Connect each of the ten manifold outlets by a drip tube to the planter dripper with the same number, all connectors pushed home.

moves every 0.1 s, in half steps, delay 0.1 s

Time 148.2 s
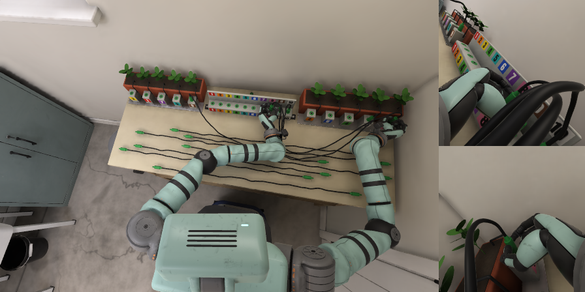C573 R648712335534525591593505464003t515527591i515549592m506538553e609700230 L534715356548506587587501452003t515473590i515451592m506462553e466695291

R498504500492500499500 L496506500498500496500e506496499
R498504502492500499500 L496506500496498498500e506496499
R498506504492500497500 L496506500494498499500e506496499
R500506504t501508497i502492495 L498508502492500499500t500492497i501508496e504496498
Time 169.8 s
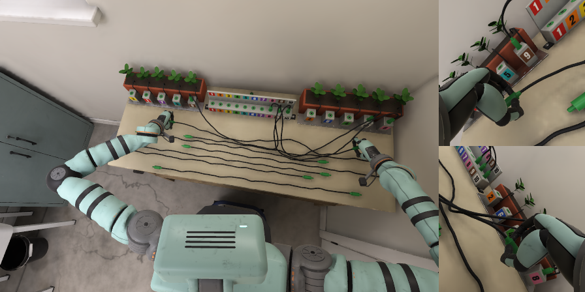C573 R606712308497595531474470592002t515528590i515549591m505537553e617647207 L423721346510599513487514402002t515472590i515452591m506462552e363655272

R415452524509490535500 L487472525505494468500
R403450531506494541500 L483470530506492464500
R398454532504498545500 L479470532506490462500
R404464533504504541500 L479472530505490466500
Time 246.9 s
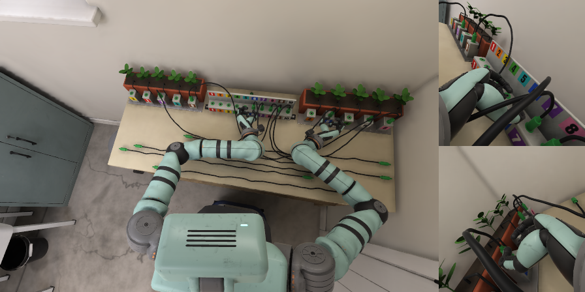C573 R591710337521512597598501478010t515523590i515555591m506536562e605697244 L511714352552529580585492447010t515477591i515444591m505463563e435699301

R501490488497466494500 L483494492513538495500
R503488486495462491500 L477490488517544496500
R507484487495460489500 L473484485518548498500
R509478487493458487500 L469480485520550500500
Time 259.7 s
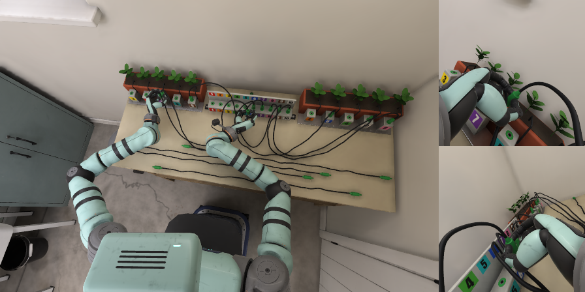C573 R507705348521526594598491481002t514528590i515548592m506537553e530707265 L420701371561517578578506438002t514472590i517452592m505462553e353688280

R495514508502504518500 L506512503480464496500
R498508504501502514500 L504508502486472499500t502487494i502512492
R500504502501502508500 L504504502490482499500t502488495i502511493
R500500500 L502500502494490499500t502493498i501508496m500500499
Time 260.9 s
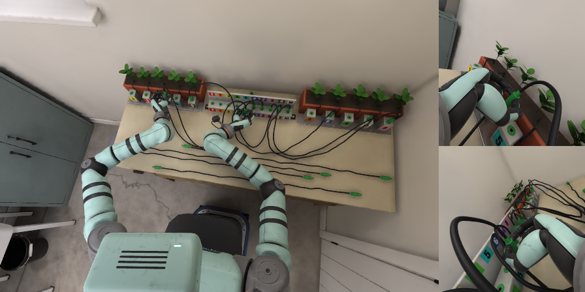C573 R506708350521526594598502478002t514528590i515548592m506537552e527707266 L421705372542526587590498457003t514473591i515452593m505462552e361689286

hold
hold
hold
R502478504 L506500501502500496500
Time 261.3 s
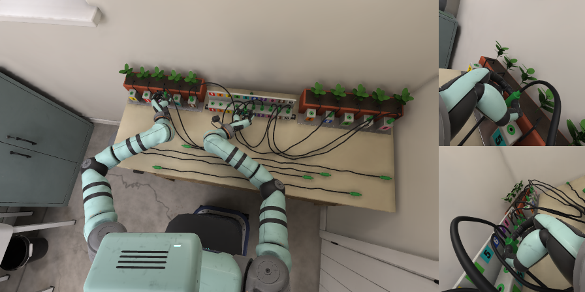C573 R506708350521526594598502478002t514528590i515548592m506537552e527707266 L421705372543526587590498456003t514473591i515452593m505462552e361689286

R501460514502502500500 L514504501505500492500
R500462520502504500500 L516504502507500491500
R500472522502504500500 L516504502507500491500
R500486520502504500500 L516506502507500493500
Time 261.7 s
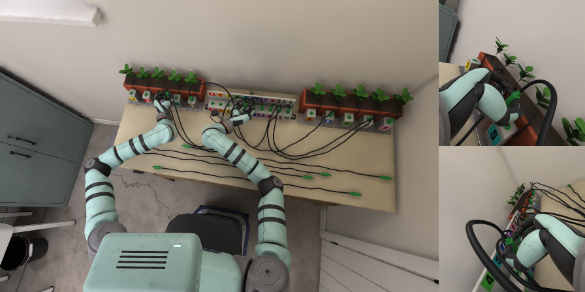C573 R506701355523526594597502476002t514528590i515548592m506537552e524703269 L424706373544520588590494456003t514473591i515452593m505462552e364693286

R500500518 L516508502507500493500
R502510516502502500500 L516508502505500492500
R501520514502502500500 L516508502505500492500
R501530510500502500500 L510506501505498494500
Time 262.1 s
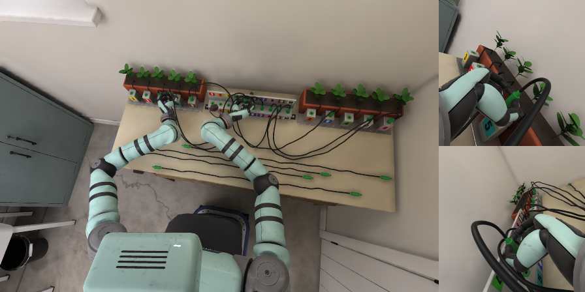C573 R506704359525525594597502474002t514528590i515548592m506537552e520702270 L427708374545513588589491456003t514473591i515452593m505462552e367696286

R501538506e484502498 L508506499502500496500
R500538502e488504497 L506504499502500496500
R502532498 L504504498
R502520496
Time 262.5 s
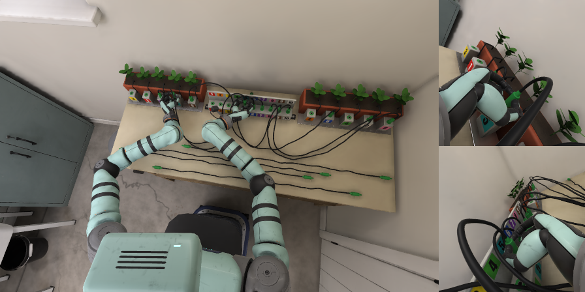C573 R506712360525525594596502473002t514528590i515548592m506537552e517703269 L428710374545511589589489457003t514473591i515452593m505462552e369698286

hold
L502496498
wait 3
R502496496
R505496494
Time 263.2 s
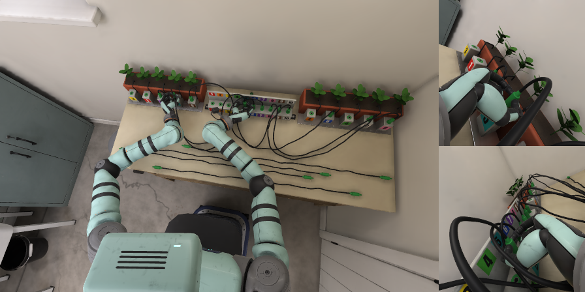C573 R506713360525525594596502473002t514528590i515548592m506537552e517704269 L428710374545511589589489457003t514473591i515452593m505462552e369698286

hold
hold
hold
R500502498 L502502496
R500508500502502500500 L502506496
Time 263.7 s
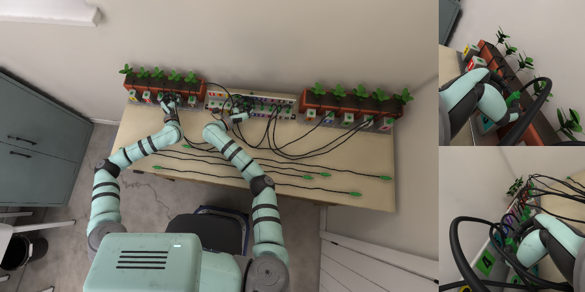C573 R506713360525525594596502473002t514528590i515548592m506537552e517704269 L428710374545511589589489457003t514473591i515452593m505462552e369698286

R500510500 L502508498
R500508498500504500500 L500506498
R502506498500506500500 L500506498502500502500
R502504498500506500500 L502506500t502491496i502508495m500500501
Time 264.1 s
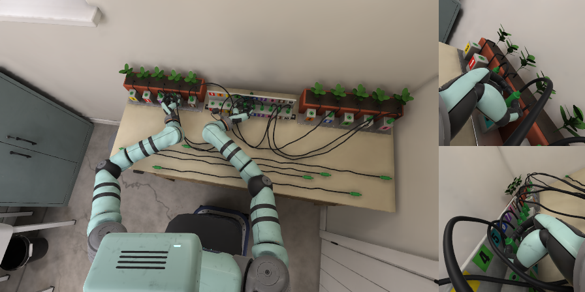C573 R506716361528524593596502471002t514528590i515548592m506537552e514703269 L428712374545511589589489456003t514473591i515452593m505462552e370699286

R500506498 L502508500
R502508500500502500500 L504508500t501490495i502509494
R502508500 L502508500t501488495i502511494
R500508498 L502508500t501487494i502512493
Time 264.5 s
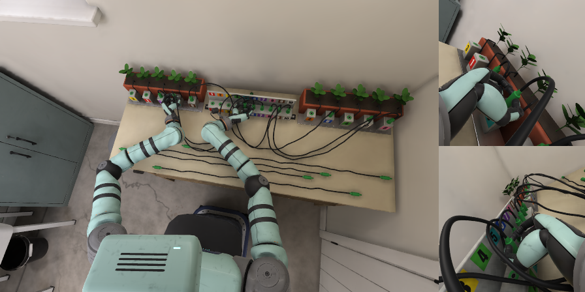C573 R506717361530523592595502469002t515528590i515548592m506537552e512703269 L428713374545510589589490456003t515473590i516452592m505462553e370700285

L502508500t501486493i502513492
Lt501485492i503514491
hold
Lt501485493
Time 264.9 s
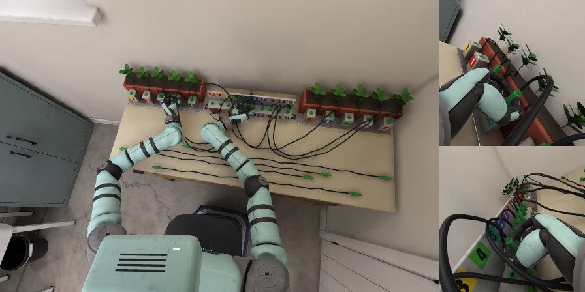C573 R506717360530524592595502469002t515528590i515549592m506537552e512703269 L428714374545510589589490456002t515472590i516452592m505462553e370700285

Rt501514493
R502500498t501510496i502490494m500500502 L502500498t500490495i501509494m500500502
R502498498t500501499i500500498m500500505 L502496496t500498499i500500498m500500505e500492504
R502496498t499496500i499506499m500498507 Lt499504501i499493500m500501508
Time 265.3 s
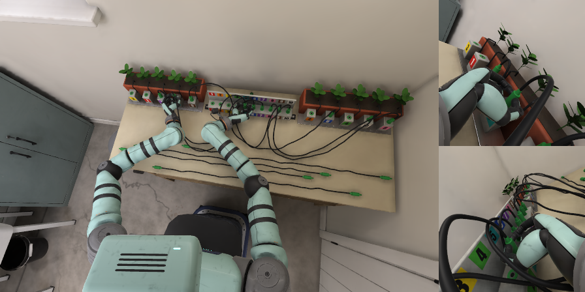C573 R506717360530524592595502469002t515528590i515549592m506537553e513703269 L428714374544511589589490456002t515472590i515451592m505462554e370699286

Rt499495500i499507499m500498507 Lt499505501i499493500m500501507
Rt499494501i499507500m499500505 Lt499506501i499493500
Ri500504500 Lt500503500i499495500m500500502
Rt500496501m500501502
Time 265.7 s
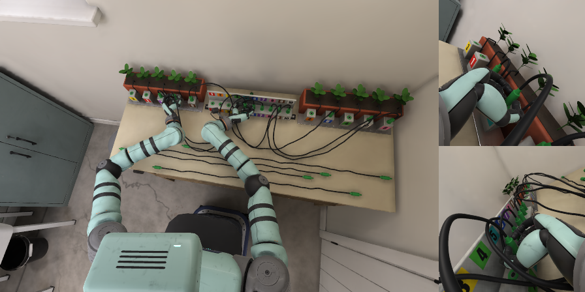C573 R506717361530524592595502469009t514523590i515555591m505536561e513703269 L428714374544511589589490456011t514477591i514444592m505464562e370699286

L502496498500500502500
Lt500499500
Ri499501501
Rt499500500 L500496498i500501500
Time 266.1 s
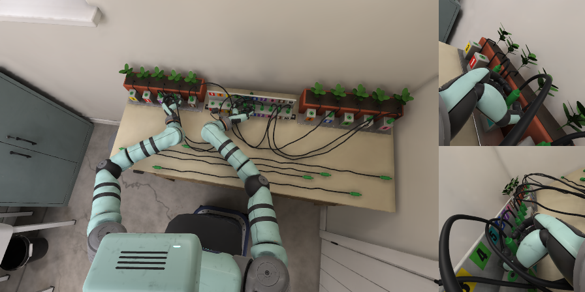C573 R506717360530524592595502468012t515521591i515556591m505537563e513703269 L428714374544511589590491456012t515477591i514442592m505463562e370699286

R502490496 L500486498
R504482496t499501500 L500476498i500502500
R504482498 L498478498
R502486496i500499500 L498484498
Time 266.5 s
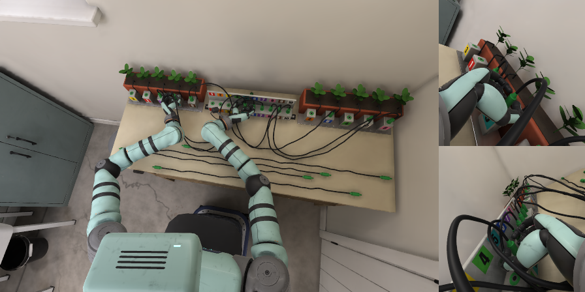C573 R506715361530524592595502469012t514522590i514557592m506537563e514703269 L428711374544511589590491457010t515477591i514444592m505463562e369698286

R500492496t500501500 L500488498
hold
hold
Rt501502500i501497499 Lt500498500i500503500
Rt501504500i501494500 Lt500499499i500502499
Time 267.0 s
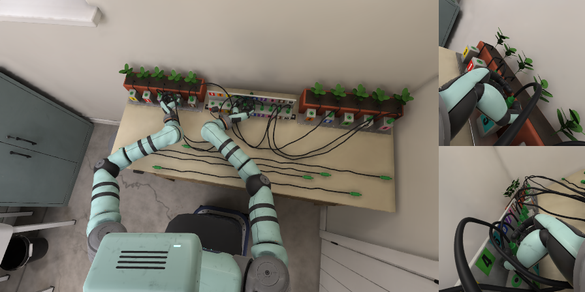C573 R506714361530524592595502469010t514523590i514556592m506537563e514703269 L428710374544511589590491457009t515476591i514445592m505463562e369697286

Lt500494497i501506497m500500498
Rt500503500i500495500 Lt500499500i500501500m500500501
R502496496t500502500i500495500 Lt501496499i501505499m500500499
Rt500502500i501495500 Lt500501502i500498502m500500501
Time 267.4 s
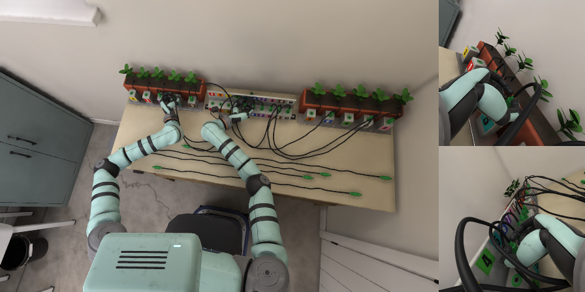C573 R506714361530524592595502469003t515527590i515549592m506537563e514703269 L428710374544511589590491457004t515473590i515449591m505464562e369697286

Rt500502500i501495500 Lt500498499i500503499
Rt500503500i501495499 L502496496t499502501i499497502m500500501
Rt500504500i500500499 Lt500501500i499497501
Rt500503499i500496498m500500499
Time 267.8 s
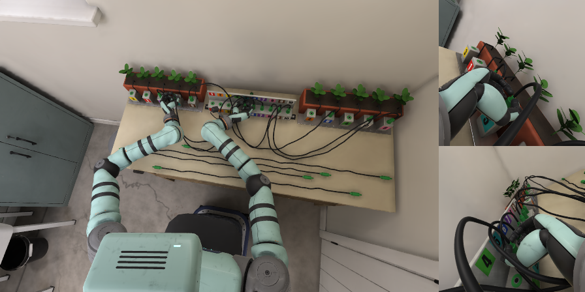C573 R506714360530524592595502469000t515529591i516546592m506537563e514703269 L428710374544511589590491457004t515473590i515448592m505464562e369697286

Rt501509495i502490494m500500498
Rt502514492i503485491m500500497 Li500499500
Rt502515491i503485490m500500497
Rm500500497
Rm500500497
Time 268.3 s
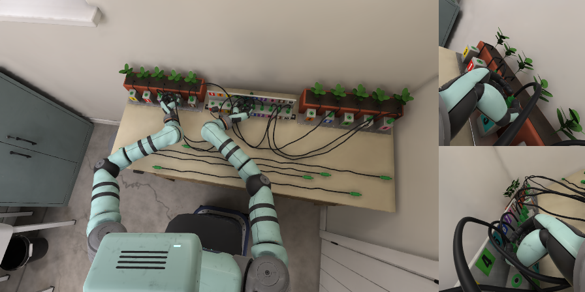C573 R506714361530524592595502469000t515530590i516544591m506537558e514703269 L428710374544511589590491457006t515474590i515446592m505464562e369697286

hold
Rm500500497
hold
Li500501500
Rm500500498
hold
R502500498
R504504500m500501499
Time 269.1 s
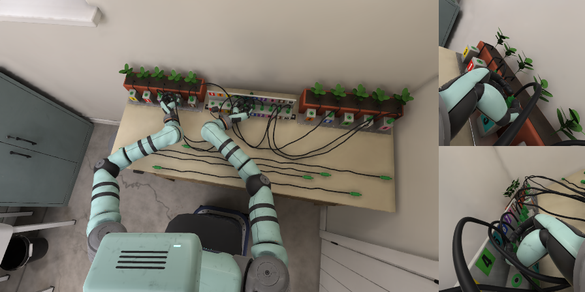C573 R506714361530524592595502469000t515530590i516544591m506537554e514703269 L428710374544511589590491457005t515474590i515447592m505464562e369697286

R504512500 L502496500
R504520500 L502498502
R506526501 L502498504
R506530501498502502500 L503500506
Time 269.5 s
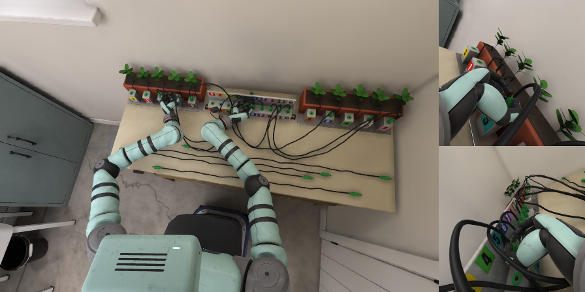C573 R506716361530523593595502469000t516530590i516544591m506538553e512703269 L428709374544511589590491456005t515474590i515447592m505464562e369697286

R508526503
R510526503
R508526501
R504524498t500514493 Lt500498500i500503500
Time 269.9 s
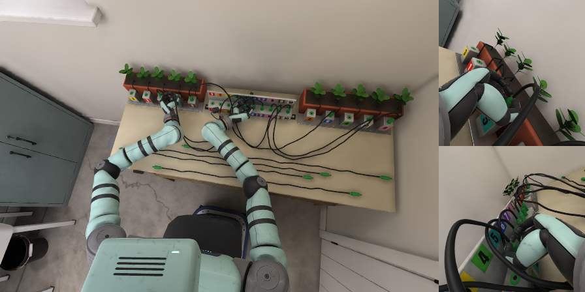C573 R507716361530523593595502468000t516530589i517544590m506538553e511702269 L428709374544511589590491456005t515474590i515447592m505464562e370698287

R504514498t500510496i501491495m500500502 L504498502t500496500i501505500
R502502498t498501499i499502499m500499506 L502498498i501505500
R502496498t498494502i498511501m500500507e508496503 Lt500497500i501505500
R500494496t498493502i498512501 L500494496t500502500i501505500
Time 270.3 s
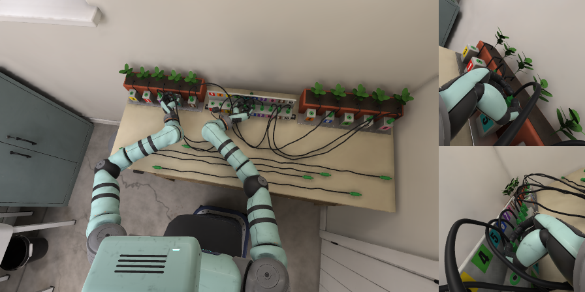C573 R507716361530524592595502468000t516530589i517544591m506537555e512703269 L428710374544511589590491456001t515471590i515451592m505464562e370698287

R501492494t498493502i498512502m500500504 Li500501500
R501488492t499495501i499506501 L501494494t500495497i501506496m500500499
Rt499496500 Lt501488494i502510493m500500497
Ri500499500 Lt501490496i501508495
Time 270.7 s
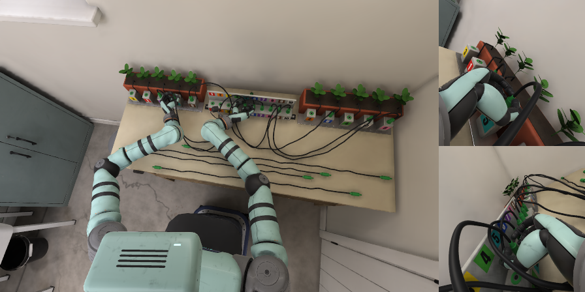C573 R506715361531524592595502468012t514523591i514557592m506537562e514702270 L428710374544511589590491457000t515471590i516455591m505464562e369697286

L504500500t501493498i501505497m500500497
Rt500500501 L506504503m500500497
R502498498i500499500 L504512500i501506497
R502498502t500501500 L500520500t501491496i502508496m500500497
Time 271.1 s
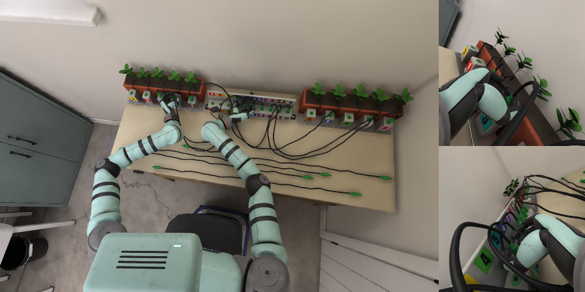C573 R506715361531524592595502468012t514521591i514556592m506537562e513702270 L428710375545511589589491456000t515470590i516455591m505463558e370698286

R502498504t500501500 L500526502t500490495i502509495
L502530504t500488494i502510494m500500497
R502500504t500501500 L500532504t500487493i502511493
L499528506t500486492i502512492
